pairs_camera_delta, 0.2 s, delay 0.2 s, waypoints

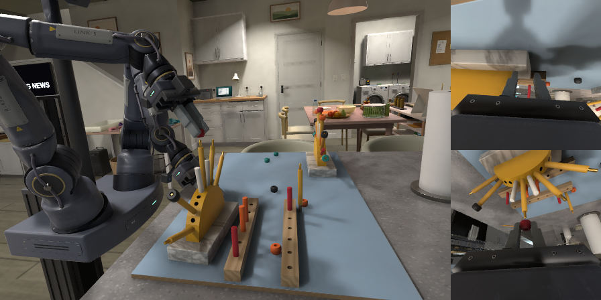R -57 -45 599, 58 81 -13, 54 -25 80, 20. L -24 125 757, 69 70 -19, 47 -23 85, 30. Base. Camera 361, -7 -97 -25

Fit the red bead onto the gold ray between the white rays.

R: position x=+1 y=+12 z=+3 grip=-20 | L: position x=-1 y=+13 z=+5 rotation rx=+1.7 ry=-0.5 rz=+1.7 | base forward=+0 left=+0 turn_left=+0.0
